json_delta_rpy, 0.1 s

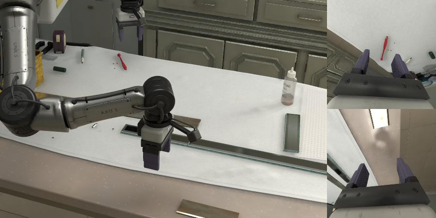R 427 -495 138, 0 0 -100, -25 -97 0, 71. L 260 232 135, 0 0 -100, -93 -36 0, 57. Camera 517 -1604 950, -6 85 -52, 100 8 2

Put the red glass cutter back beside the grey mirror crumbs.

{"done": true}
